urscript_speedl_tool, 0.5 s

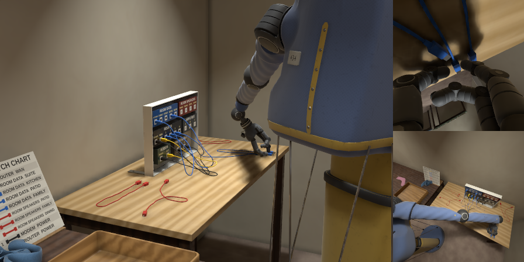R 389 724 2560, 64 77 -1, 55 -44 71, 0, tips 0 -28 170, 15 13 178, -15 -25 119. Base. Camera 1573, 0 23 97, 100 0 0

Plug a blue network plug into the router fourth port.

speedl(in_tool([-0.001, 0.001, 0.005, 0.00, 0.00, 0.00]), a=5)
rq_move(254)
set_thumb([0.000, 0.000, 0.000])
set_index([0.000, 0.000, 0.000])
set_middle([0.000, 0.000, 0.000])
set_base([0.000, 0.000, 0.000])
